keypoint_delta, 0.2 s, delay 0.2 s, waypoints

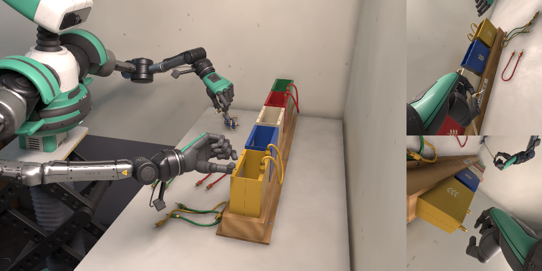R 79 428 781, 98 3 -18, 18 -4 98, 11, tips 18 29 106, 18 65 108, 6 43 74, -10 40 66, -22 39 59. L 66 484 1233, 29 96 -3, -50 18 85, 0, tips 17 -36 105, 19 -56 107, 6 -45 63, -10 -42 56, -22 -42 51. Base. Camera 641, 0 42 91, 100 1 0

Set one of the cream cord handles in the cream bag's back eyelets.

R500500498500500503500500503t500499501i500499500m500500500l500500500 L487464499543485488535483485t502488494i502511493m500501501r500500500l501501501 B500500500
